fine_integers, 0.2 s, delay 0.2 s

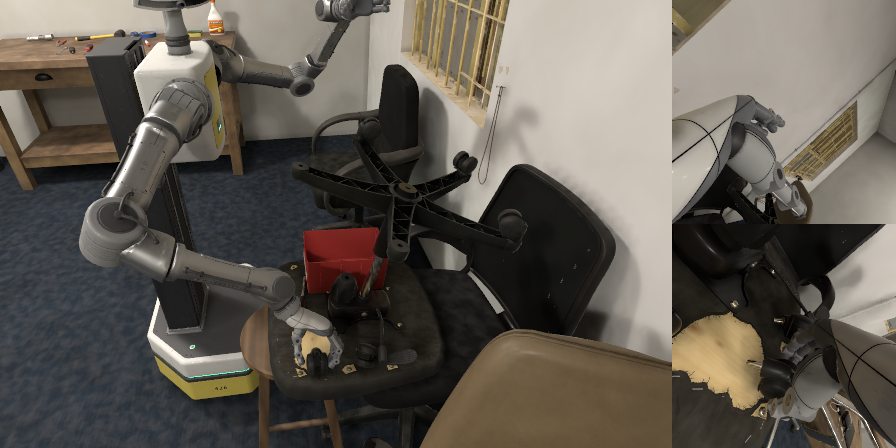R 347 -628 673, -6 -34 -94, 100 -6 -4, 54, tips 13 16 134, 25 86 136, 6 87 136, -12 87 132. L 575 39 1349, -14 -99 2, -97 14 -21, 104, tips 9 10 133, 25 -112 135, 7 -113 135, -11 -113 131. Camera 305 -1291 1545, 11 81 -58, 99 -14 0
34652,-62817,67282,20999,20009,-4124,5376,1297,1633,13392,2481,8607,13553,628,8651,13552,-1151,8676,13160,57462,3864,134886,9705,-13932,12694,10370,877,987,13310,2492,-11248,13484,651,-11253,13532,-1136,-11322,13129

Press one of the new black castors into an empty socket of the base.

34628,-63182,66252,20979,19998,-4096,5429,1305,1631,13391,2481,8534,13552,629,8558,13556,-1153,8566,13159,57429,3908,134891,9689,-13928,12711,10370,877,986,13311,2492,-11248,13484,651,-11252,13532,-1136,-11321,13129
